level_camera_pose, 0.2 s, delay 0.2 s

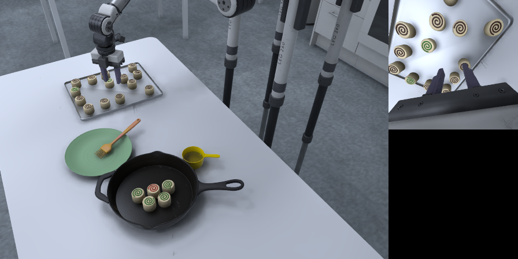R -318 749 1092, 1 100 -1, 96 -1 -28, 44. Base. Camera 1590, 0 68 73, 100 0 0
R421687523501600499596499472044 B500500500

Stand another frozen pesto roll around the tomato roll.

R411693541500600499597500475044
